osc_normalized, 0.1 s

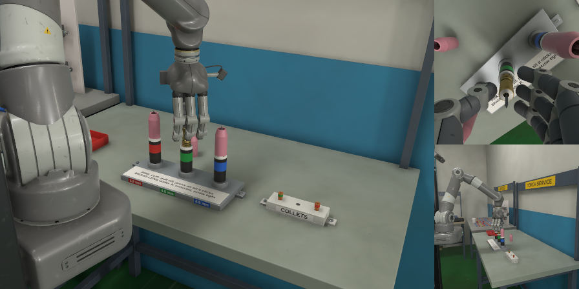R 489 112 150, 0 1 -100, -55 -84 0, 28, tips 0 -27 176, 30 24 178, 0 24 178, -30 24 178. Camera -243 -601 570, 70 58 -41, 65 -76 3

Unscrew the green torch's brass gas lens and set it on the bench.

[0.000, 0.000, 0.000, -0.006, 0.001, -0.342, 0.63, 0.000, 0.000, 0.000, 0.000, 0.000, 0.000, 0.000, 0.000, 0.000, 0.000, 0.000, 0.000]
